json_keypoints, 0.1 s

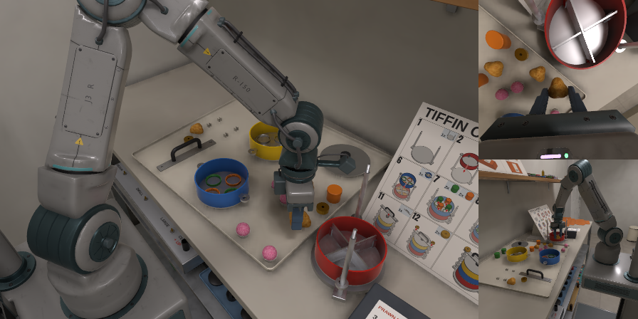R 434 -140 88, 0 0 -100, -63 -78 0, 39. Base. Camera 55 -482 668, 45 62 -64, 79 -62 -5
{"arm": {"points": [433.3, -139.5, 207.9, 452.3, -117.0, 87.9, 415.1, -162.9, 87.9]}, "base": [0.0, 0.0, 0.000]}

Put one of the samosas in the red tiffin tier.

{"arm": {"points": [450.5, -184.0, 231.3, 473.7, -167.1, 111.3, 427.8, -202.0, 111.3]}}
